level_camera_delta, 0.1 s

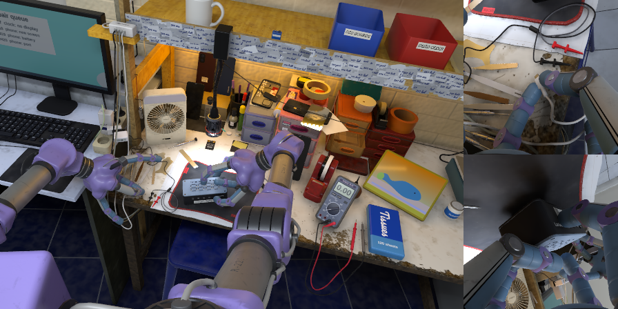R 36 829 761, -66 75 8, -75 -64 -17, 10, tips 0 23 150, 41 0 177, 0 52 179, -42 -2 178. L -212 856 752, 67 69 26, 58 -27 -77, 3, tips 0 11 178, 114 0 178, -1 -12 178, -114 0 178. Camera 1633, 7 67 74, 100 -10 0

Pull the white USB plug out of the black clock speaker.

R501511500500500495503t500498504i482499493m500500500r518502493 L493506499500501506497t500484490i495500502m501525483r505500502
